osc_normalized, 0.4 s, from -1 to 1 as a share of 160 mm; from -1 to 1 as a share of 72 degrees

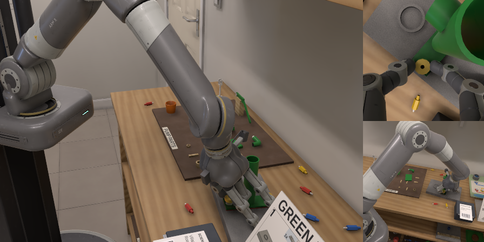R 659 -27 64, 11 32 -94, 91 -41 -3, 21, tips 0 -25 175, 30 114 165, 0 20 178, -30 111 168. Camera 818 -793 675, -31 83 -46, 94 35 0

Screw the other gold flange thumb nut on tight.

[-0.010, 0.001, 0.002, -0.004, 0.005, -0.279, 0.94, 0.000, -0.008, 0.006, 0.000, -0.036, 0.023, 0.000, 0.016, 0.006, 0.000, -0.057, 0.050]
